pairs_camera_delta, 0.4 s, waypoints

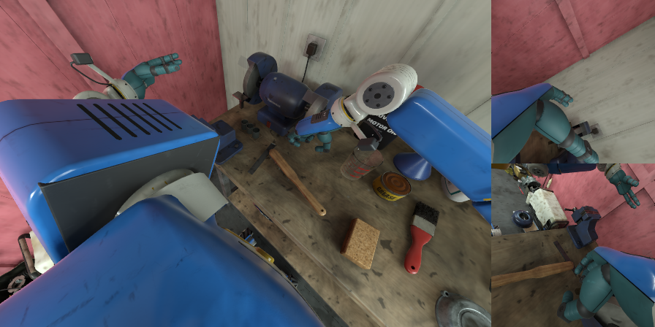R 180 -43 479, 19 51 84, -89 -26 36, 25, tips 16 19 106, 16 74 107, 6 44 75. L -189 -270 438, 93 -35 5, 29 65 -71, 96, tips 15 12 123, 21 -106 124, 4 -106 125. Base. Head 46 57. Camera 1381, 0 -54 -84

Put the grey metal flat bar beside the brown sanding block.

R: position x=-57 y=+8 z=+39 rotation rx=-0.9 ry=-2.4 rz=+12.5 grip=+1 thumb thumb_x=+0 thumb_y=-1 thumb_z=+0 index index_x=+0 index_y=+0 index_z=+0 middle middle_x=+0 middle_y=+0 middle_z=+0 | L: position x=+0 y=+0 z=+0 rotation rx=+0.1 ry=+0.0 rz=+0.0
